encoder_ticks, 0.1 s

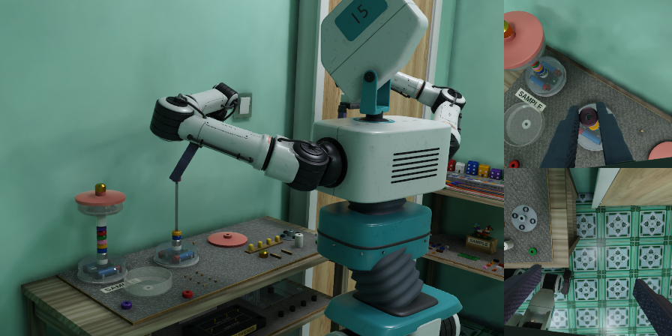R joints 122 58 -93 98 -69 111 -137, 420 -320 317, 0 0 -100, 0 -100 0, 128. L joints 116 50 -100 110 -100 103 -75, 494 318 262, 32 38 -87, 77 -64 0, 24. Torso joints 363. Base. Camera -855 1059 621, 78 -58 -21, -59 -81 3
3435,2712,986,3159,1258,3310,485,128,3370,2620,912,3305,914,3222,1196,24,363,0,0,2048

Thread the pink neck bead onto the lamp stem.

3434,2713,986,3160,1258,3310,485,128,3371,2621,904,3308,912,3215,1199,0,363,0,0,2048
